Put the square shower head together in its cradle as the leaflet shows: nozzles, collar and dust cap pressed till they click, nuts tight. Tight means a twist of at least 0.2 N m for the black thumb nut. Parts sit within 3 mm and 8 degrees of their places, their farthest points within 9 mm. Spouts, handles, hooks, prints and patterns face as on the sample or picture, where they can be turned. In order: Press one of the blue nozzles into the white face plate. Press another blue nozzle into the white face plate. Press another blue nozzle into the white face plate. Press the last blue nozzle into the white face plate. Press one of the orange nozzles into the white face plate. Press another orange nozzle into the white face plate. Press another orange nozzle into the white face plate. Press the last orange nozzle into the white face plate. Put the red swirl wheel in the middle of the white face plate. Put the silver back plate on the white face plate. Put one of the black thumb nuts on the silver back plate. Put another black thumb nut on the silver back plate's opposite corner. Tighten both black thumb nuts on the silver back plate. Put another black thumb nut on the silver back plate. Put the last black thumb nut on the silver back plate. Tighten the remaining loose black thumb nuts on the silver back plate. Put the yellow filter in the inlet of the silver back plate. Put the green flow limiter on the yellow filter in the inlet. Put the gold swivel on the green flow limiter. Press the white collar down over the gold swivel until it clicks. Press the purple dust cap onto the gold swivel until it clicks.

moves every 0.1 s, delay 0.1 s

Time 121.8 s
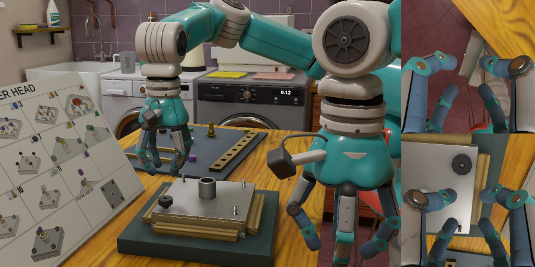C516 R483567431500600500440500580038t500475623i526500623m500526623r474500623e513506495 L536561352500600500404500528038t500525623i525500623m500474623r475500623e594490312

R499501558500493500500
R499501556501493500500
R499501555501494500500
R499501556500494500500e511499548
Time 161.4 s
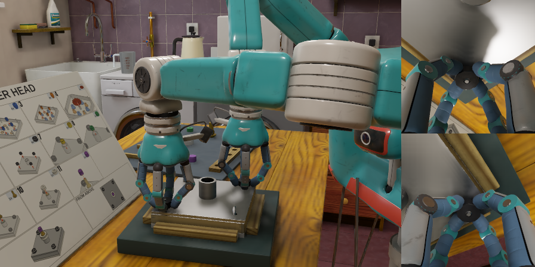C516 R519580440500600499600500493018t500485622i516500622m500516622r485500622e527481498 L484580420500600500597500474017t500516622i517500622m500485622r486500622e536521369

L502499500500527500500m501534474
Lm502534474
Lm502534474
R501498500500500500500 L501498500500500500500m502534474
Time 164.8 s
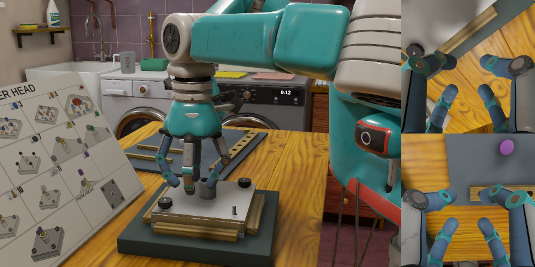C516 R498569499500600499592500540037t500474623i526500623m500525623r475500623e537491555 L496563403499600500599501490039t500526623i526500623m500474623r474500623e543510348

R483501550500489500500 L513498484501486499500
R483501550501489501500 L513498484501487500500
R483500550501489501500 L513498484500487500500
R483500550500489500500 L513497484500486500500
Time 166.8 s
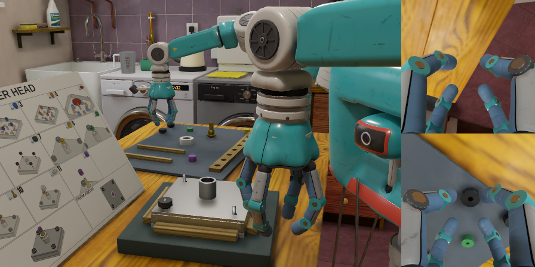C516 R468585584500600500551500586037t500474623i526500623m500525623r475500623e537515569 L523562368499600500560500580039t500526623i526500623m500474623r474500623e572504315

L513498484500487500500
L513498484500487500500
L513498484500486500500
L513498484500486499500
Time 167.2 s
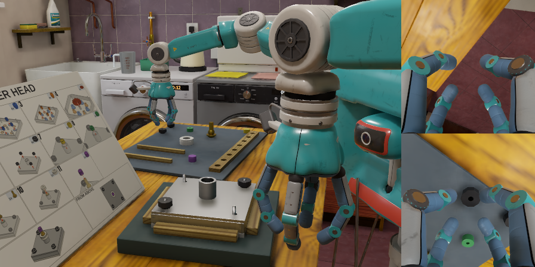C516 R468585584500600500551500586037t500474623i526500623m500525623r475500623e537515569 L528562361499600500543500590039t500526623i526500623m500474623r474500623e579504310

L513498484500486499500
L513498485500487500500
L511498486500488500500
L509498489500491500500
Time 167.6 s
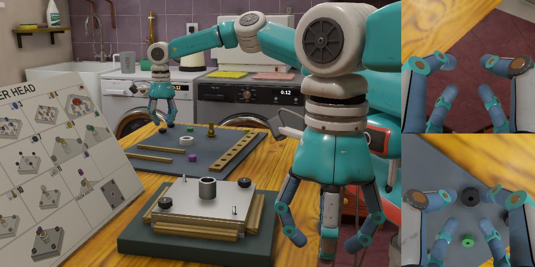C516 R468585584500600500551500586037t500474623i526500623m500525623r475500623e537515569 L533561354500600500524500597039t500526623i526500623m500474623r474500623e587505307

L506499493500494500500
L503499497
hold
hold
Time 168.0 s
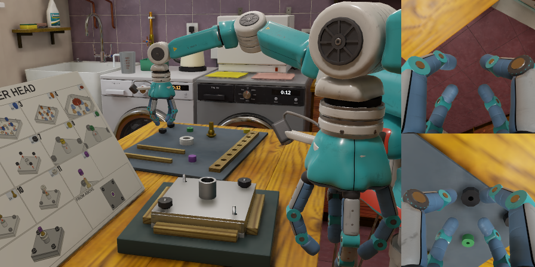C516 R468585584500600500551500586037t500474623i526500623m500525623r475500623e537515569 L535561351500600500516500599039t500526623i526500623m500474623r474500623e591505305

R500504501
R499509502
R499512503
R500511502t500505500i495500500m500497500r504500500
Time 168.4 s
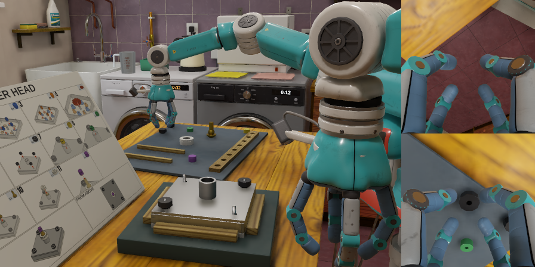C516 R467588585500600500551500586037t500474623i526500623m500525623r475500623e537516568 L535561351500600500516500599039t500526623i526500623m500474623r474500623e591505305

R501510501t500511500i489500500m500489500r511500500
R501508500t500505498i492500497m500493498r507500498
R501505500t500503500i497500500m500498500r502500500
Rt500504500i496500500m500496500r504500500
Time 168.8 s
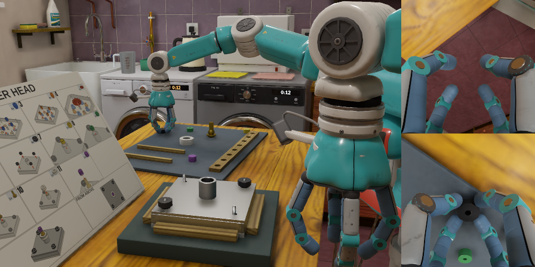C516 R467592585500600500551500586023t500482623i518500622m500518622r482500622e536518568 L535561351500600500516500599039t500526623i526500623m500474623r474500623e591505305

Rt500506498i492500497m500492497r508500497
Rt500512494i482500491m500482492r518500491
Rt500516490i476500484m500476485r524500485
R500497500i477500486m500477486
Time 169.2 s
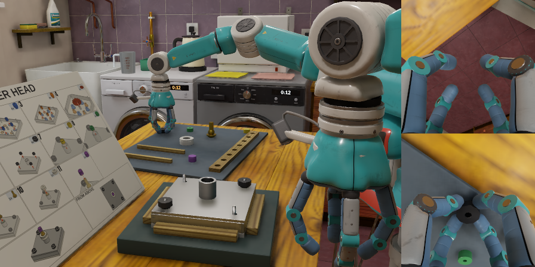C516 R467592585500600500551500586019t500484622i516500622m500517622r483500622e535518568 L535561352500600500517500599039t500526623i526500623m500474623r474500623e591505305

R500490500
R501480500r522500487
R502466500
R502456498e506483499
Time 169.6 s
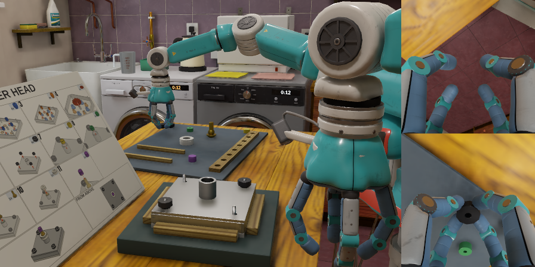C516 R467587585500600500551500586018t500485622i515500622m500516622r484500622e536517568 L535561352500600500517500599039t500526623i526500623m500474623r474500623e591505305

R503451491500499500500
R506454481500497500500
R510469467500494500500
R513483456500492500500
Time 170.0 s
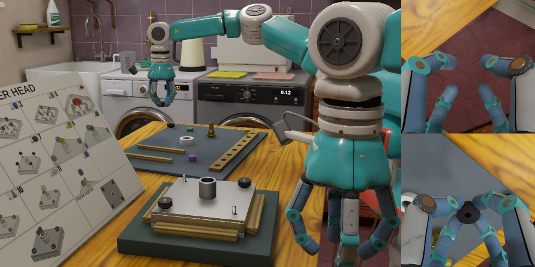C516 R469568579500600500549500587018t500485622i515500622m500516622r484500622e540509569 L535561351500600500517500599039t500526623i526500623m500474623r474500623e591505305

R514493449500491500500
R514497448500491500500
R514499448500490500500e504493499
R514498448500491500500e500492496 Le501497501
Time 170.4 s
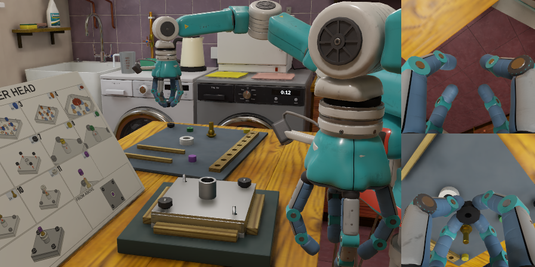C516 R474566557500600500537500593018t500485622i515500622m500516622r484500622e546506571 L535561352500600500516500599039t500526623i526500623m500474623r474500623e591505305

R514498448500491500500e497493495
R514499448500491500500e494493493
R514499448499491500500e491492490
R514499449499491499500
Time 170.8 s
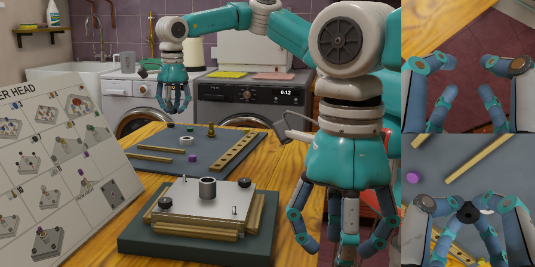C516 R480565535499600501524500597018t500485622i515500622m500516622r484500622e545503569 L535561352500600500516500599039t500526623i526500623m500474623r474500623e591504305

R514498448500491499500
R514498449500491500500
R515499448500491500500
R514499449499491500500e483488476
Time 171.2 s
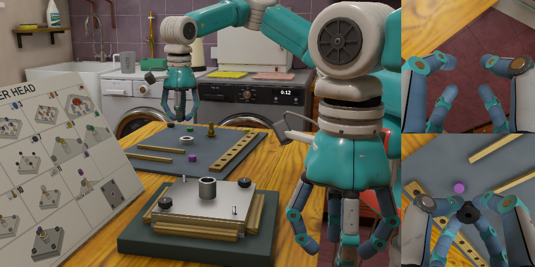C516 R486565512500600500510500599018t500485622i515500622m500516622r484500622e539499563 L535561351500600500516500599039t500526623i526500623m500474623r474500623e591504305

R514498449499491500500
R514498449500491500500
R514499448500491500500
R514499448500491500500
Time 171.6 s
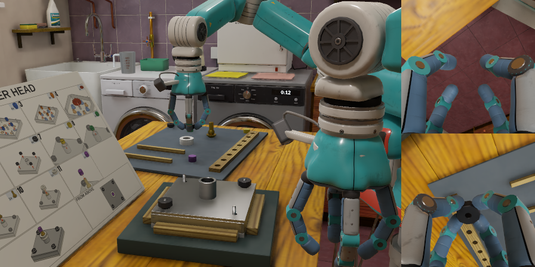C516 R492566490500600500497500600018t500485622i515500622m500516622r484500622e531494551 L535561352500600500516500599039t500526623i526500623m500474623r474500623e591504305

R514498449500491500500e484491462
R514498448499491500500e486491459
R513498448499491500500e487493458
R513498449500491500500
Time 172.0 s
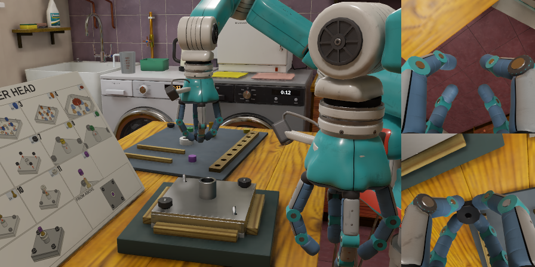C516 R498565467500600500483500599018t500485622i515500622m500516622r484500622e524491535 L535561351500600500517500599039t500526623i526500623m500474623r474500623e591504305

R514499449500491500500
R514499449500491501500
R514498448499491501500
R514498449499491500500e498502453
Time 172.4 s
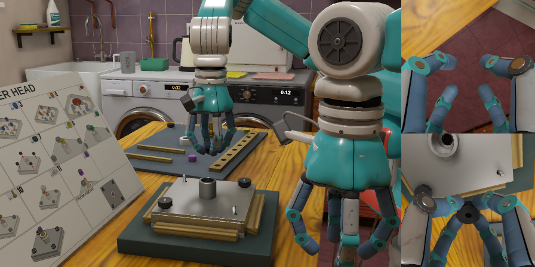C516 R504566444500600501470499595018t500485622i515500622m500516622r484500622e519490515 L535561351500600500516500599039t500526623i526500623m500474623r474500623e591504305

R514498449500491500500
R513498448500491500500
R513500450500491500500
R512503457499492500500
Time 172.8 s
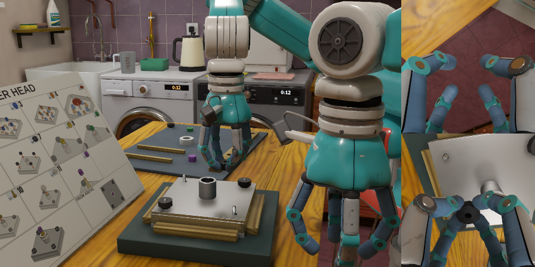C516 R510565422500600501457500590018t500485622i515500622m500516622r484500622e519492494 L535561351500600500516500599039t500526623i526500623m500474623r474500623e591504305

R508509471499495500500
R504514487
R501510497
hold
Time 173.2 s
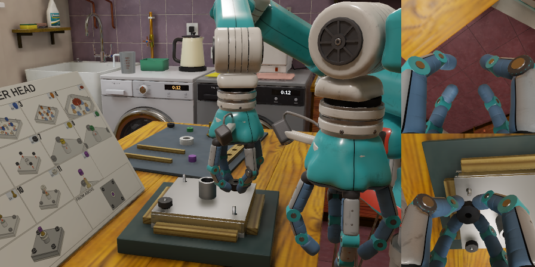C516 R512570411501600500452500588018t500485622i515500622m500516622r484500622e520497482 L535561351500600500517500599039t500526623i526500623m500474623r474500623e591504305

R501499500
hold
Rt500514492i479500487m500477485
R500501500
R500503500
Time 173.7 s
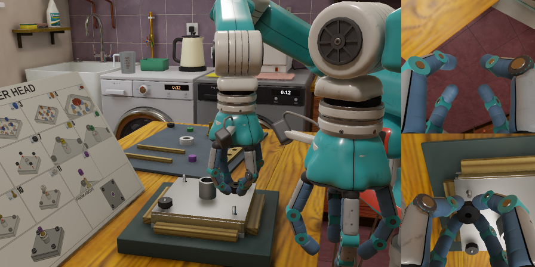C516 R512571411500600500452500588018t500485622i515500622m500516622r484500622e520498482 L535561351500600500516500599039t500526623i526500623m500474623r474500623e591504305

R500504500
R500505500
R500505500
R501504500
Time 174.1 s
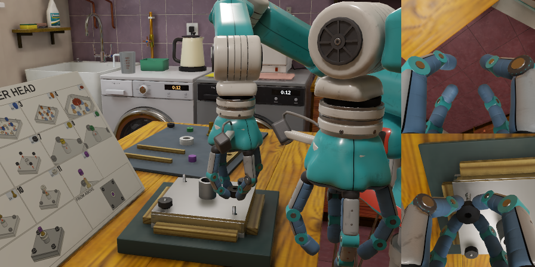C516 R512573411500600500452500588018t500485622i515500622m500516622r484500622e520499481 L535561351500600500516500599039t500526623i526500623m500474623r474500623e591504305

R501504500
R501504500
R500504500
R500504500
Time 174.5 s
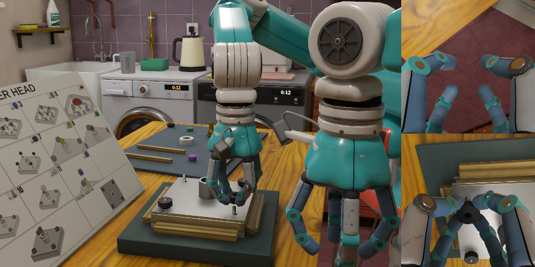C516 R512575411500600500452500588018t500485622i515500622m500516622r484500622e519500481 L535561351500600500516500599039t500526623i526500623m500474623r474500623e591504305

R501505500
R501505500
R501505500
R500504500e501500498
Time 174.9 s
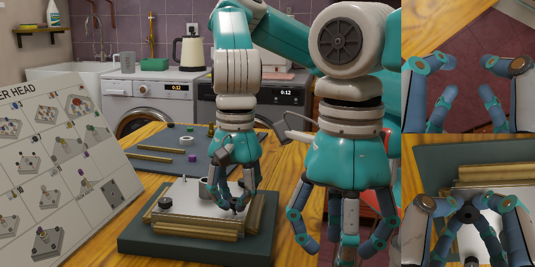C516 R512578411500600500452500588018t500485622i515500622m500516621r484500622e519501480 L535561352500600500516500599039t500526623i526500623m500474623r474500623e591504305

R501503500
R501500500
hold
hold
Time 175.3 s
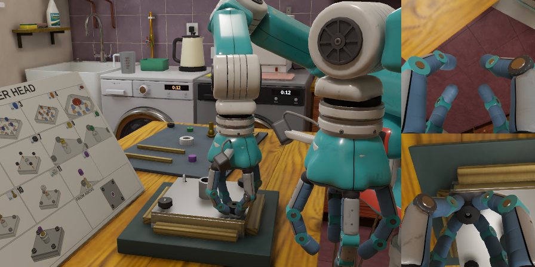C516 R512579411500600500452500588018t500485622i515500622m500516621r484500622e519501480 L535561352500600500517500599039t500526623i526500623m500474623r474500623e591504305

R501498500t500510495i485500492m500483491r517500491
R501497500t500503499i495500498m500495498r505500498
Rt500499500i501500500m500501500r499500500
Rt500498500i502500500m500502500r498500500
Rt500497500i503500500m500503500r497500500
Rt500495500i504500500m500504500r496500500
R500498500t500493500i507500500m500506500r494500500
Rm500505501r494500501
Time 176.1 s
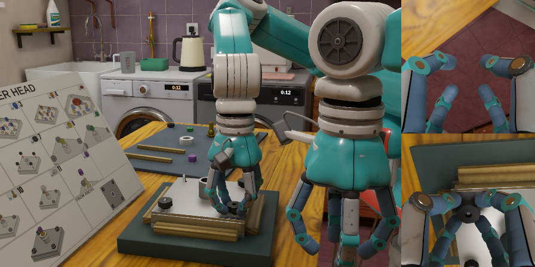C516 R512579411500600500452500588028t500480622i520500622m500521622r479500622e519501480 L535561351500600500516500599039t500526623i526500623m500474623r474500623e591504305

Rt500496501i505500501m500504501
R501495500
R501487501
R500478506500499501500
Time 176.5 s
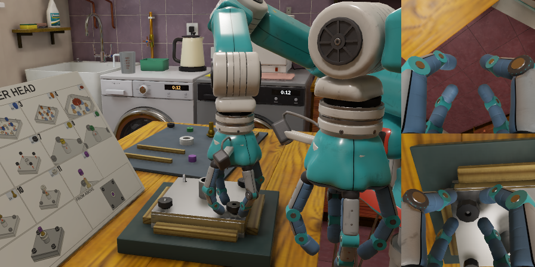C516 R512578411500600500452500588038t500474623i525500623m500525623r475500623e519501480 L535561351500600500516500599039t500526623i526500623m500474623r474500623e591504305

R498471518
R495472532500499500500
R492484545500498500500
R491496552
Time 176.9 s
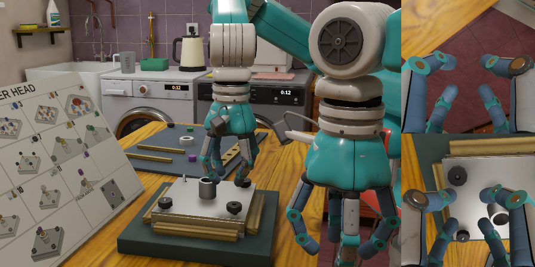C516 R510567421500600499450500587038t500474623i526500623m500525623r474500623e519495489 L535561351500600500516500599039t500526623i526500623m500474623r474500623e591504305

R490501554500498499500e497494550
R490500554
R490500555501498500500
R490501554501498500500
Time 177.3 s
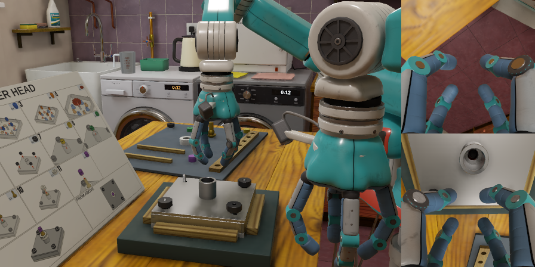C516 R505568444500600499448501586038t500474623i526500623m500525623r474500623e518492510 L535561351500600500516500599039t500526623i526500623m500474623r474500623e591504305

R490501554
R490500554500498500500e512504548
R490500554e516503546
R491500553500498500500
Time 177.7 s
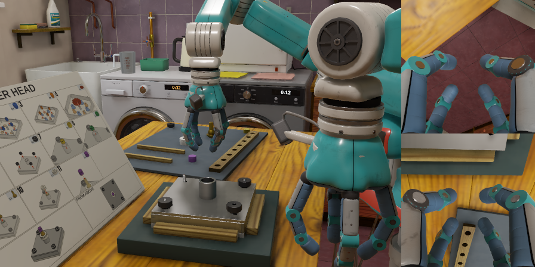C516 R500568468500600499446500584038t500474623i526500623m500525623r474500623e521493532 L535561352500600500517500599039t500526623i526500623m500474623r474500623e591504305

R490500553501498500500
R490501553501498500500
R490501553500498500500
R490500554500498500500e524510534
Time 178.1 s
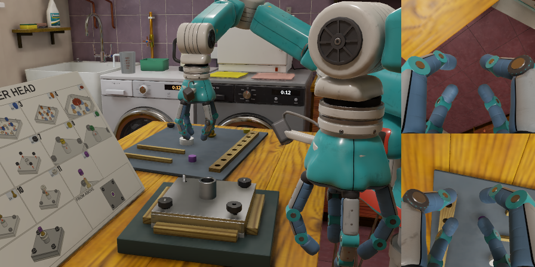C516 R496569491500600500443500582038t500474623i526500623m500525623r474500623e529497551 L535561351500600500516500599039t500526623i526500623m500474623r474500623e591504305

R490500554e525508530
R490500553501498500500
R490501553500498500500
R489501554500498500500
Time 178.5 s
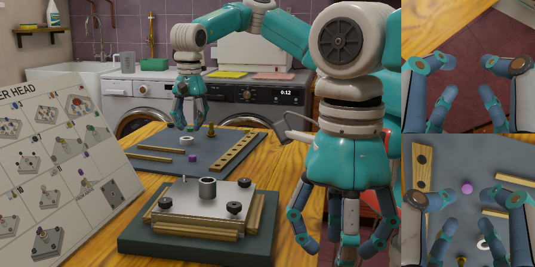C516 R491570514500600500441500581038t500474623i526500623m500525623r474500623e539502565 L535561351500600500516500599039t500526623i526500623m500474623r474500623e591504305

R489500554
R490500554501498500500
R490500553
R490500553500498500500
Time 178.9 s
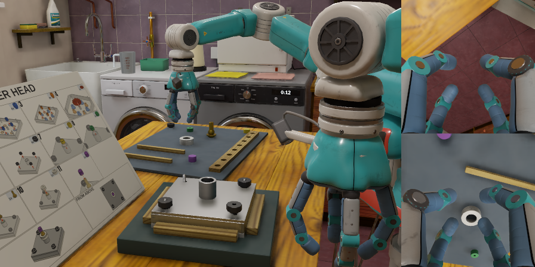C516 R486571538500600500439500579038t500474623i526500623m500525623r474500623e548507573 L535561352500600500516500599039t500526623i526500623m500474623r474500623e591504305

R489500554500498501500
R489500554500498501500
R490500553500498500500e501501501
R490501553500498500500e497501499
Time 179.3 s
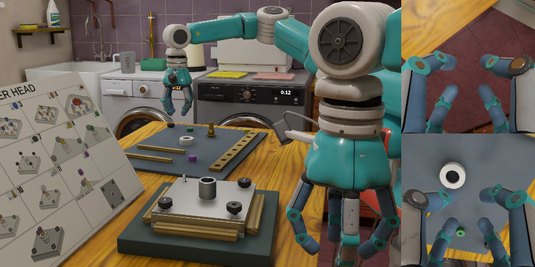C516 R481571561500600499437501577038t500474623i526500623m500525623r474500623e552510576 L535561352500600500516500599039t500526623i526500623m500474623r474500623e591504305

R489500553e493502497
R489502554501498500500e488504495
R489502554e482506493
R490507550500498500500e478509490
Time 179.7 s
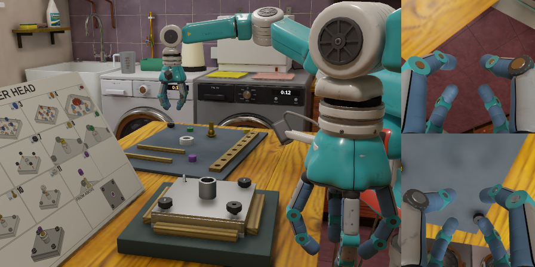C516 R476572584500600500435500576038t500474623i526500623m500525623r474500623e549511575 L535561352500600500516500599039t500526623i526500623m500474623r474500623e591504305

R492519542500498501500e478512490
R494527530e480517493
R497526516
R499519505
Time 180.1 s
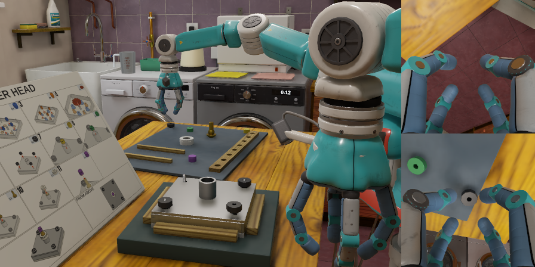C516 R473581600500600500433500574038t500474623i526500623m500525623r474500623e540516571 L535561352500600500516500599039t500526623i526500623m500474623r474500623e591504305

R500508500
hold
hold
R501505504 L500499502500497500500t500499500
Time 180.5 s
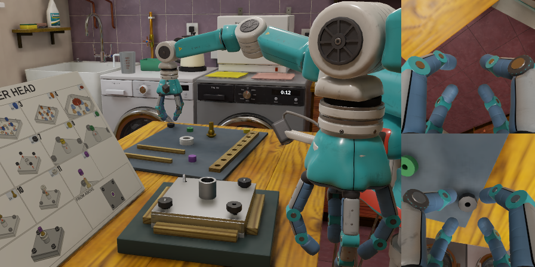C516 R473585600500600500433500574038t500474623i526500623m500525623r474500623e539519571 L535561351500600500516500599039t500526623i526500623m500474623r474500623e591504305

R502512506t500505500i496500500m500496500r504500500 L499499504500493500500
R501516505t500511500i489500500m500489500r511500500 L498499508500488500500
R500514502t500505498i492500498m500493498r507500498 L497499510500485500500
R501508500t500503500i497500500m500498500r503500500 L497499512500483500500
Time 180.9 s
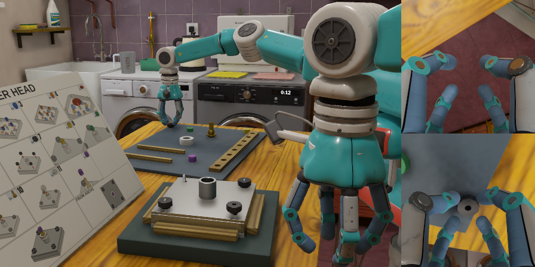C516 R473590602500600500433500574026t500481624i520500624m500520623r480500623e538521571 L534561354500600500504500600038t500525623i526500623m500474623r474500623e590504306

Rt500502499i498500499m500498499r502500499 L496498512500482501500
Rt500509497i489500496m500489496r511500496 L496498513500481501500
Rt500515492i479500489m500479489r521500489 L496499512500481500500
Rt500517491i476500486m500476486r524500486 L496500512500482500500
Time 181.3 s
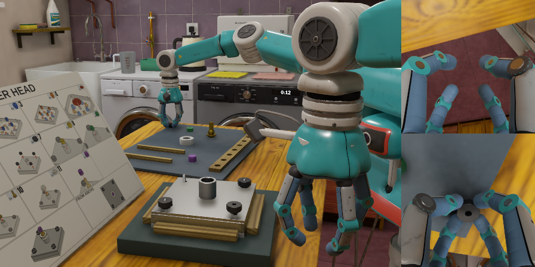C516 R473592602500600500433500574020t500484622i516500622m500517622r483500622e537522571 L532561359500600500477500597038t500525623i526500623m500474623r474500623e585503308

R500497500 L497499512500482500500e491492508
R501490500 L497499513500481500500e491492508
R501480500 L497498513500481500500
R501466500 L496499513501481500500
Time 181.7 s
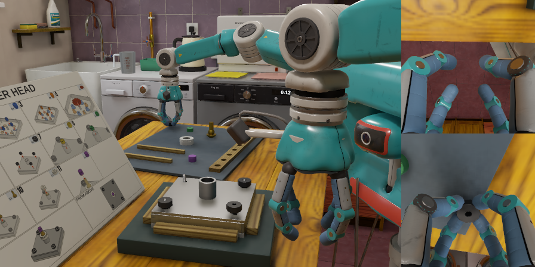C516 R473590602500600500433500574018t500485622i516500622m500516622r484500622e538522571 L530562364500600500451500587038t500525623i526500623m500474623r474500623e581500312

R501455499 L496499512501482501500
R502452491500498500500 L496499512500482501500
R503455480500495499500 L497499512500481500500
R505469467500490500500 L497499512500481500500
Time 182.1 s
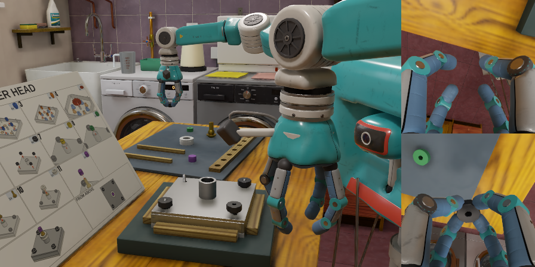C516 R473572599500600500432500573018t500485622i516500622m500516622r484500622e540515571 L528562370500600500429500570038t500525623i526500623m500474623r474500623e577499315

R506483455500485500500 L496499513500481500500
R507493450500483500500e517490506 L496499513500482500500
R506497447500484500500 L496499512500482500500
R506499446500484500500 L496499512500481500500e493493509
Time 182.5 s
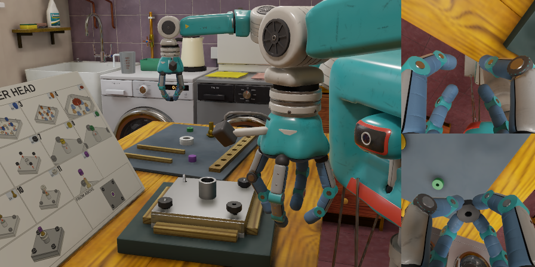C516 R476565580500600500418500557018t500485622i516500622m500516622r484500622e548510574 L526562375500600500412500548038t500525623i526500623m500474623r474500623e572497318

R507499447500484500500 L497499512500481500500e493492511
R507498446500483500500 L497499513500482501500
R507498447500484500500 L496499512500482501500
R506498446499484500500 L496499512500482500500
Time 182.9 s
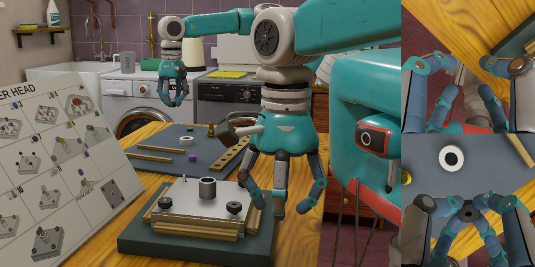C516 R478565557500600501406500535018t500485622i516500622m500516622r484500622e550508574 L525562380500600500403500522038t500525623i526500623m500474623r474500623e569495323

R506499446499483500500 L496499513500481500500
R507499447500483500500e486491488 L496499513501481500500
R507499447500484500500 L496499512501481500500
R506498447500484500500 L497499512500482500500
